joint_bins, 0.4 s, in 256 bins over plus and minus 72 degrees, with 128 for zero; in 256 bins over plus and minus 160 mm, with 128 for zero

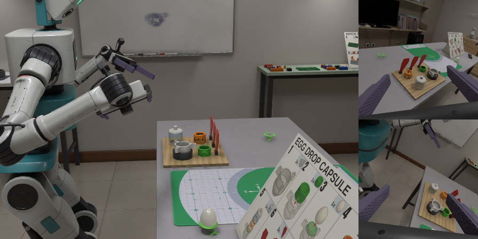R joints -29 55 51 117 -48 93 -83, 297 -301 275, 17 89 -41, 94 -3 33, 128. L joints -8 40 34 120 -72 76 -23, 420 271 272, 53 -80 -27, -72 -60 36, 128. Torso joints 329. Base. Camera 198 -1490 589, 21 93 -29, 98 -22 -1

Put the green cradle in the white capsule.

128 128 128 128 128 128 128 255 128 128 128 128 128 128 128 255 128 131 128 126
